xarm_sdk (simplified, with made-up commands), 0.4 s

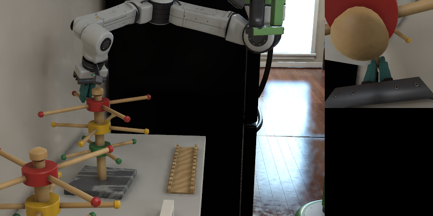R 923 -68 279, 19 -37 -91, 94 33 6, 11. Base. Camera 1016 1442 671, -22 -93 -28, -97 23 -1
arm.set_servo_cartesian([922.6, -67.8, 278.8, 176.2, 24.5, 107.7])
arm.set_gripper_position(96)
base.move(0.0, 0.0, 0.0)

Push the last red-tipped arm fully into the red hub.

arm.set_servo_cartesian([919.8, -61.1, 278.9, 159.6, 22.3, 102.2])
arm.set_gripper_position(0)
base.move(0.1, 0.0, 0.0)
